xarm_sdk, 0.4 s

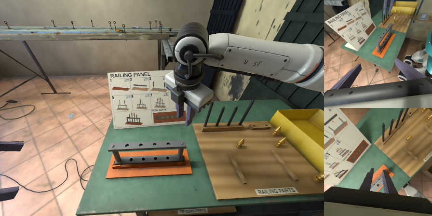R 480 -83 218, 23 -9 -97, -78 -61 -13, 32. L 303 351 231, 43 -56 -71, -80 -61 0, 128. Base. Camera 156 -1 524, 78 -1 -63, -1 -100 0
right.set_servo_cartesian([480.2, -82.9, 218.0, -172.4, -12.4, -53.6])
right.set_gripper_position(211)
left.set_servo_cartesian([302.7, 351.1, 231.0, 179.9, -44.8, -52.7])
left.set_gripper_position(850)
base.move(0.0, 0.0, 0.0)

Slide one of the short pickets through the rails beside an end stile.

right.set_servo_cartesian([500.4, -141.5, 238.3, -171.9, -19.2, -38.2])
left.set_servo_cartesian([302.9, 351.1, 230.9, 179.9, -44.7, -52.7])
